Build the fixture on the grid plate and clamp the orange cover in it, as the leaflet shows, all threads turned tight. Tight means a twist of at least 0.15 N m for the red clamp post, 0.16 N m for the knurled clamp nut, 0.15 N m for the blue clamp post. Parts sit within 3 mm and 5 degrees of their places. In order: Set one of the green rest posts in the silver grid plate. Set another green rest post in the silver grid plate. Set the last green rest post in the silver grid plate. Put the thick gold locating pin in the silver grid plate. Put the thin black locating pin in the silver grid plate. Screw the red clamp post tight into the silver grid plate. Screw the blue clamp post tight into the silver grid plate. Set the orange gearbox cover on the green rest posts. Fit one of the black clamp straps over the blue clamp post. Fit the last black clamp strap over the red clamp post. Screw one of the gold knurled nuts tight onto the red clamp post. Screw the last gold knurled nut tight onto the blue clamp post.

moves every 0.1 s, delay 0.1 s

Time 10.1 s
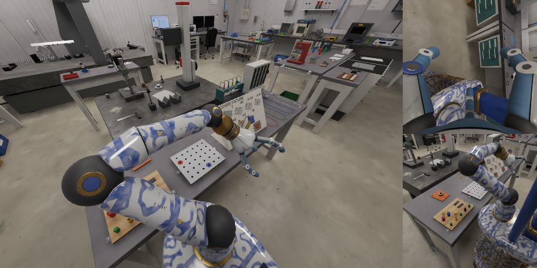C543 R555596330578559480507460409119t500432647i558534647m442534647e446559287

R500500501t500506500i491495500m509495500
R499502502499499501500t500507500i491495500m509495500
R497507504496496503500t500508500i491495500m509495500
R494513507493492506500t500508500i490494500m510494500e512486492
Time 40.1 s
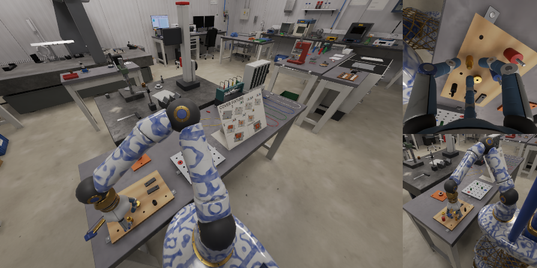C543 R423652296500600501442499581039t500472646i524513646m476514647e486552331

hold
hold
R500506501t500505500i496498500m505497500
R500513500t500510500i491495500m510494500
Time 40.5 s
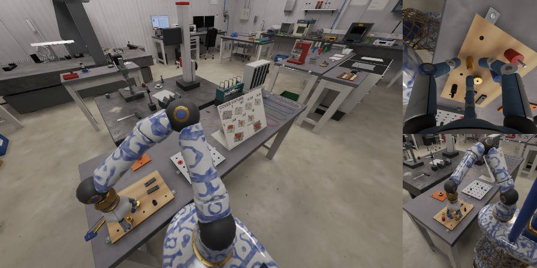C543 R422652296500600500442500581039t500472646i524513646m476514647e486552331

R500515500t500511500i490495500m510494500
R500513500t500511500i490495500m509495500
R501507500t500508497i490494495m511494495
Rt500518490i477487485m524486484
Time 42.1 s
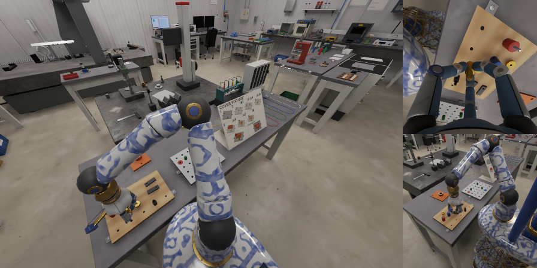C543 R426642301500600500442500581011t500487644i511507644m489507645e494550331

R538498538e549504510
R539500538e550507508
R538500537e549509506
R538500538
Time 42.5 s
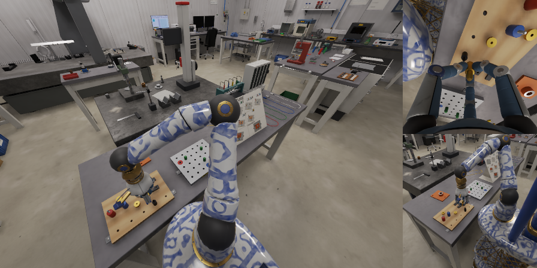C543 R442641316500600500442500581011t500487644i511507644m489507645e515551335

R538500538500500500500
R538500538
R537500538e543516497
R537500539e541517496
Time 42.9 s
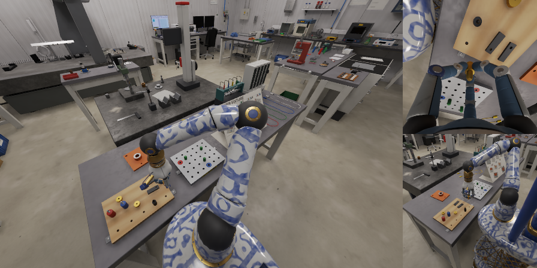C543 R458641332499600499442500581011t500487644i511507644m489507645e535556335

R537500538e538516493
R538500538e534515490
R537500538e531515490
R537502538501499500500e527515491
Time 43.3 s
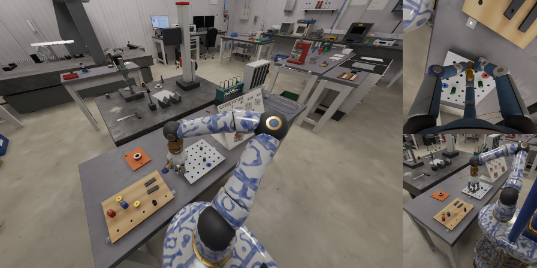C543 R474641348499600499442500581011t500487644i511507644m489507645e552563332

R533511535e522516495
R527521528e515515499
R516526517e507513503
R507526507e502510506
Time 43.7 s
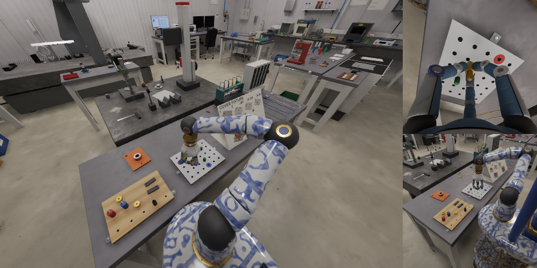C543 R487647361499600499441500581011t500487644i511507644m489507645e561570329

R501516501
hold
R500500500
hold
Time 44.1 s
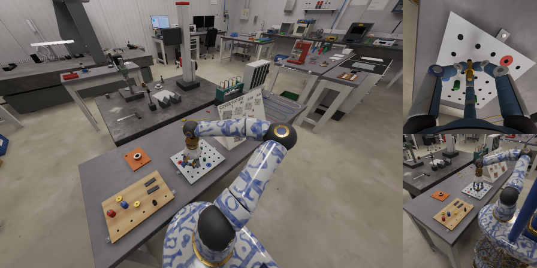C543 R488653361500600500441500581011t500487644i511507644m489507645e562573331

Ri468480471m534478467
R500502500
R501504500501500499500
R501507500
R501508500
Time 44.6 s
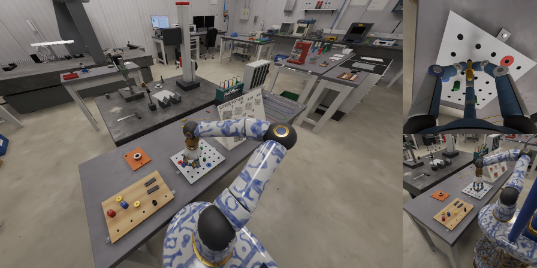C543 R488654362500600500441500581011t500487644i511507644m489507645e562573331

R500509500
R500509500
hold
R500501500
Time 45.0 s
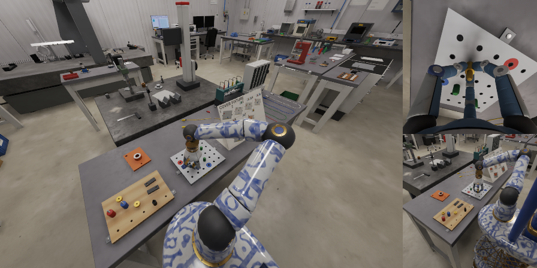C543 R489657362501600501441500581011t500487644i511507644m489507645e562574332

hold
hold
Rt500515492i481489488m519487486
Rt500501500i499500500m501500500
Rt500499500i501500500m499500500
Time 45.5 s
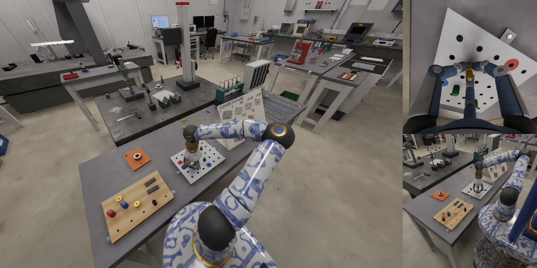C543 R488658362501600501441500581011t500486644i511507644m489507645e561574332

Rt500499500i501501500m499501500
Rt500498499i501500499m499500499
Rt500498499i501501499m498501499
Rt500490500i509505500m490505500
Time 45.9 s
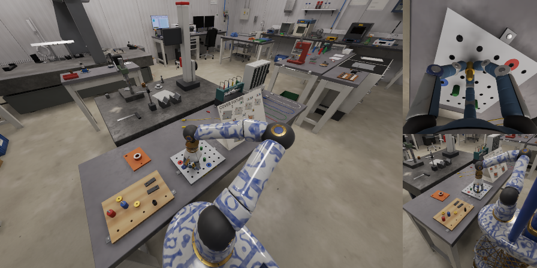C543 R488658362501600501441500581016t500484645i514508645m486508646e562574332

Rt500489501i511506501m489506501
Rt500492502i509505502m492504502
Rm496502501
Rt500499501
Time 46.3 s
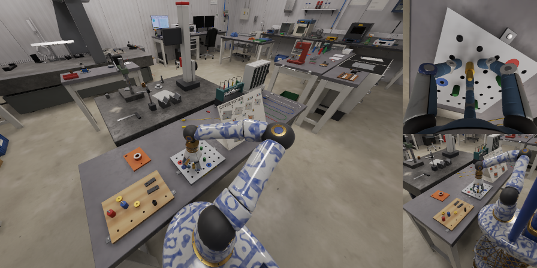C543 R488658362501600501441500581037t500474645i523513645m477513646e562574332

R500499500
R500494500t500499500
R500485500e502497496
R499474499e501493493
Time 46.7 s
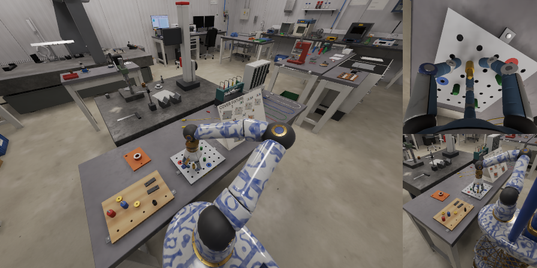C543 R489656362501600501441500581039t500472646i524514646m476514646e562573332

R497463496e499487490
R488463488
R477474475
R469488465
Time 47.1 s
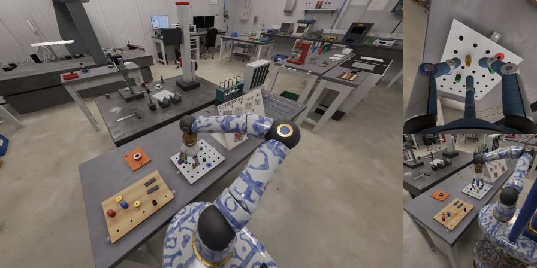C543 R485643358500600501441499581040t500472646i524514646m476514646e561569328

R465496461499500500500e475486508
R464499460e472487511
R464500461e468486510
R463500460e464485509
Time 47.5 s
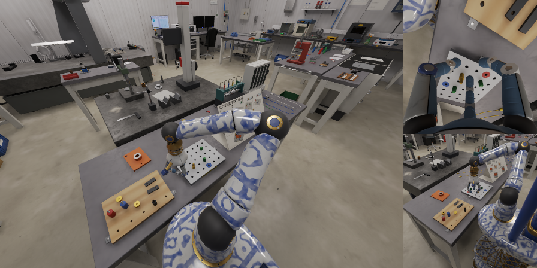C543 R471640342501600501441499581040t500472646i524514646m476514646e551561330

R463501460e461485507
R463500460e459485505
R464500460e457486503
R466506463498501501500
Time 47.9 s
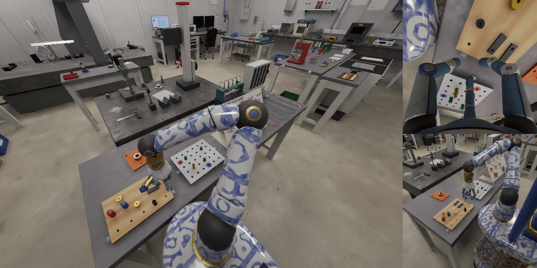C543 R455640326501600501441499581040t500472646i524514646m476514646e535554333

R471518468
R479526477
R490527488e474502505
R497521497e487504506
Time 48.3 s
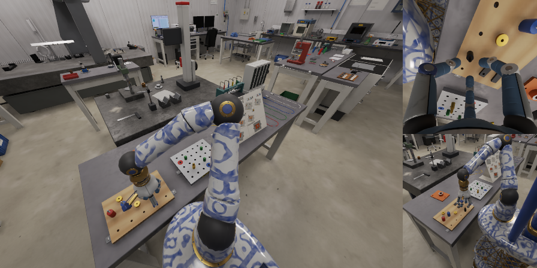C543 R444648314501600500442500581040t500472646i524514646m476514646e516550334

R500510500e495503504
Re499501501
hold
R500500500
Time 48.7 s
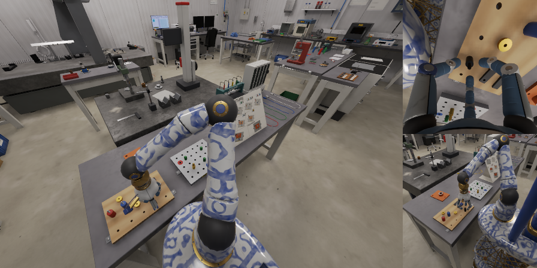C543 R444652314500600500442500581040t500472646i524514646m476514646e513551335

R500504500t500505500i496497500m505497500
R500510499t500510500i491495500m509495500
R500514499t500511500i490494500m510494500
R501514499t500511500i490494500m509495500
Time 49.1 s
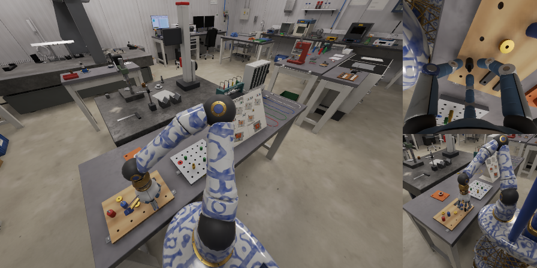C543 R444655314500600500442500581028t500478646i519511647m481511647e512551335

R501510500t500508497i490494495m511494495
R500504500t500501500i499499500m502499500
Rt500506497i492495496m508495496
Rt500516492i480489488m519489488
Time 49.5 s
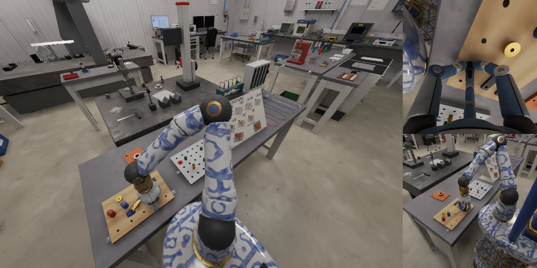C543 R444659314500600500442500581015t500484646i514507646m487508646e509552336

Rt500525485i469483476m530483476
Rt500526483i468483474m531482474
Rt500524485i470483476m530483476
Rt500523486i471484478m529483478
R500492500t500522487i472484478m528483478
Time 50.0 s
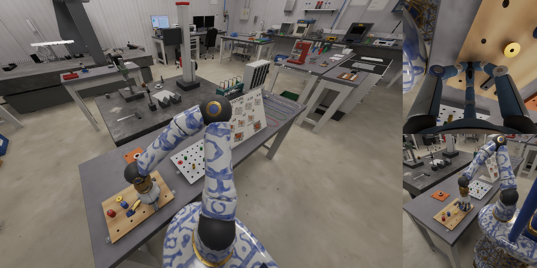C543 R444659314500600500442500581011t500487645i512507645m488507645e509552336

R500477500e513497495
R504465505i472484479e525496494
R511460514e535499494
R520468525e542504496
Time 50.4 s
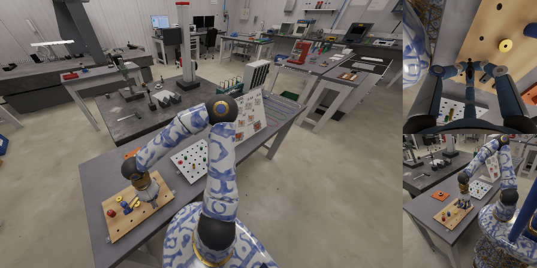C543 R444650314499600500442500581011t500487645i512507645m488507645e515550334

R528483535t500521487m527483479e545511500
R534495541e545515501
R535499543e542516499
R535500544e540516497
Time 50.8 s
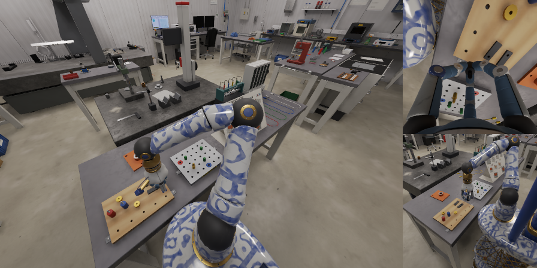C543 R455642327499600499442500581011t500487645i512507645m488507645e533554334

R535500544501499499500e536516495
R536500544e533515494
R535500543501500500500e529515493
R535500544e526514493
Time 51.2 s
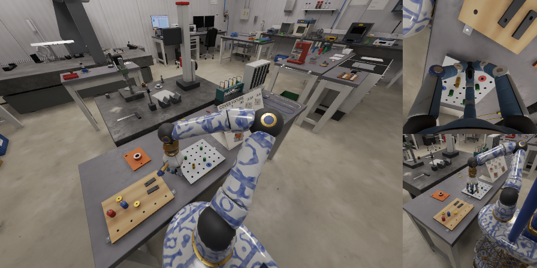C543 R470641345500600499441500581011t500487645i512507645m488507645e549561332

R535500544e522514495
R535500544501500499500e518513496
R535500544e515513497
R536500544e513513499
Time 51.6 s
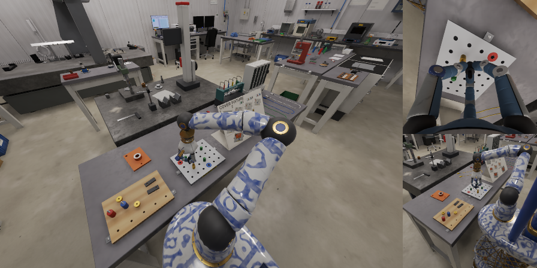C543 R483642361499600499442500581011t500487645i512507645m488507645e559568330

R536500545e510513501
R533506542e508514504
R530516538e507517506
R522523528e505516507
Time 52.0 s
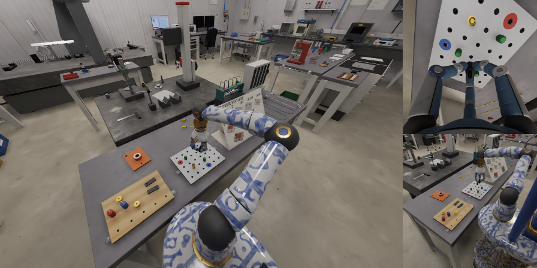C543 R499642381499600499442500581011t500487645i512507645m488507645e563574330

R512527514e504514506
R503522504
R500511501
R500503500501500500500
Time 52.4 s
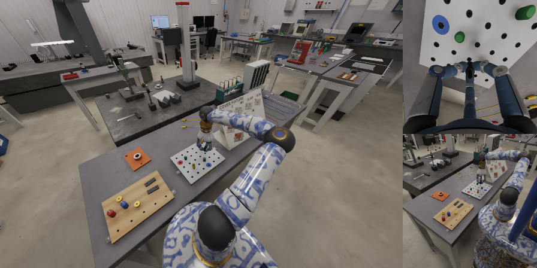C543 R506652388500600499442501581011t500487645i512507645m488507645e565580333

hold
hold
R500501499
R500503498
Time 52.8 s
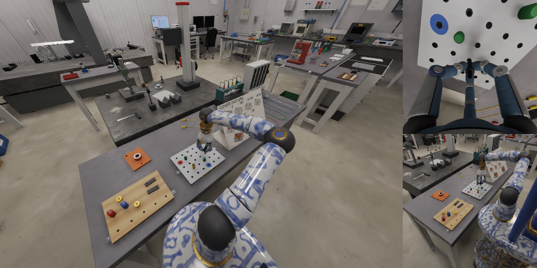C543 R506653388500600500442500581011t500487645i512507645m488507645e565580333

R500506498
R500508499
R500509500
R500509500
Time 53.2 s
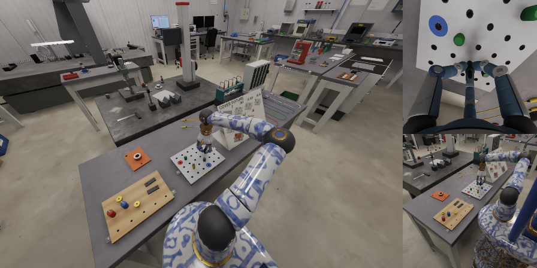C543 R506656388500600500442500581011t500487645i512507645m488507645e565580333

R500506500
hold
hold
Rt500511494i485492491m515490491
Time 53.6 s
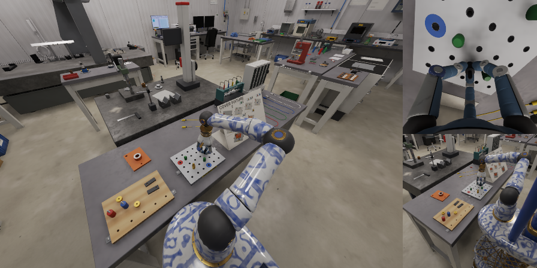C543 R506658388500600500442500581011t500487645i512507645m488507645e565581334

Rt500499500i499500500m501500500
Ri501500500m499500500
Rt500499500i501501500m499501500
Rt500499500i501501500m499501500
Rt500498500i502501500m498501500
Rt500490500i509505500m492505500
Rt500485501i513507500m488507500
Rt500488500
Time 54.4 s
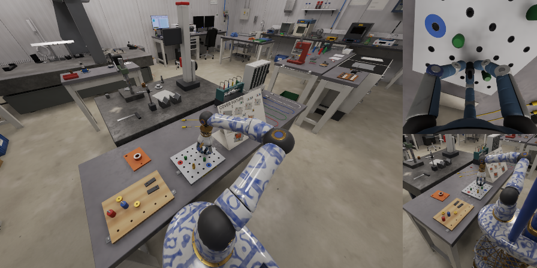C543 R506658388500600500442500581021t500482646i516509646m484510646e565581333

Rt500493500
Rt500498500
hold
R500499500
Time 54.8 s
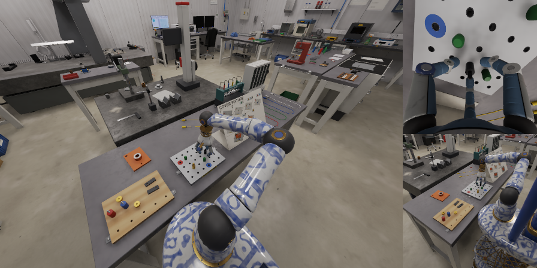C543 R506658388500600500442500581046t500469646i527515646m473516646e565581333

hold
R500493500
R500484500e500495496
R495475495e498490495
R487468489500499500500e494484495
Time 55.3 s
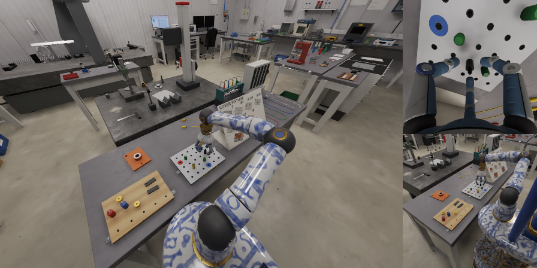C543 R506653388500600500442500581046t500469646i527515646m473516646e565580333

R476471480500498500500e491482497
R465484471500497500500e488486501
R459495466500495500500e485489506
R457498464499493500500e482491509
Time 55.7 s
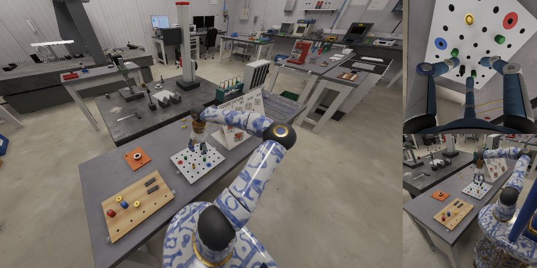C543 R496644380500600501440499580046t500469646i527515646m473516646e562573332

R457499464499491500500e480492511
R457499464499490500500e477493513
R457499464499488500500e475494515
R457499465499487501500e472494515
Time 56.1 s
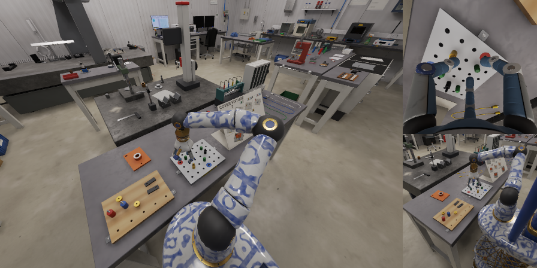C543 R476643363501600501429500570046t500469646i527515646m473516646e553569336

R457499465499486501500e469495515
R458499465500486501500e465496515
R457499464500485500500e462497516
R457499465499485500500e458497514
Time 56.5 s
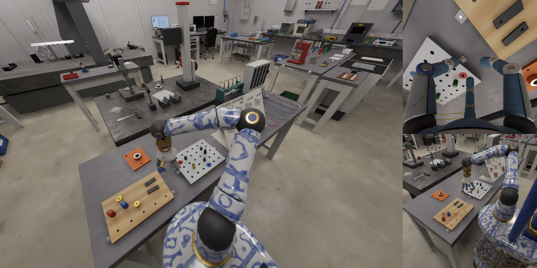C543 R458643349500600501416500555046t500469646i527515646m473516646e540567342

R457499465499486501500e456497511
R458498465499486501500e454498509
R458498465500486501500e452500507
R457499465500486501500e450501504
